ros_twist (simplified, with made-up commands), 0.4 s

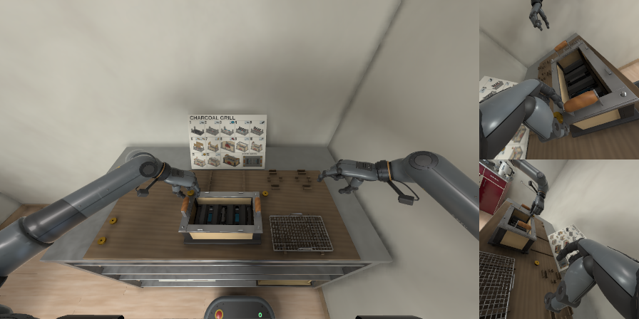R 473 -327 228, 16 26 -95, 48 82 31, 45, tips 17 4 121, 27 88 123, 6 44 75, -13 40 67. L 477 197 150, 0 0 -100, -23 97 0, 18, tips 17 -22 123, 26 -70 125, 6 -44 75, -13 -40 66. Base. Head 0 45. Camera 130 0 695, 71 0 -71, 0 -100 0

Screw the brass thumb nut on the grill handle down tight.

right_twist: {linear: {x: -0.002, y: -0.001, z: -0.001}, angular: {x: 0.00, y: 0.00, z: 0.00}}
right_gripper: {position: 0.045}
right_thumb: {thumb_x: 0.000, thumb_y: 0.000, thumb_z: 0.000}
right_index: {index_x: 0.000, index_y: 0.000, index_z: 0.000}
right_middle: {middle_x: 0.000, middle_y: 0.000, middle_z: 0.000}
right_ring: {ring_x: 0.000, ring_y: 0.000, ring_z: 0.000}
left_twist: {linear: {x: 0.081, y: -0.025, z: 0.000}, angular: {x: 0.00, y: 0.00, z: 0.00}}
left_gripper: {position: 0.017}
left_thumb: {thumb_x: 0.000, thumb_y: 0.000, thumb_z: 0.000}
left_index: {index_x: 0.001, index_y: -0.003, index_z: 0.001}
left_middle: {middle_x: 0.000, middle_y: 0.000, middle_z: 0.000}
left_ring: {ring_x: 0.000, ring_y: 0.000, ring_z: 0.000}
cmd_vel: {linear: {x: 0.000, y: 0.000}, angular: {z: 0.005}}
head: {pan: 0.00, tilt: 0.00}
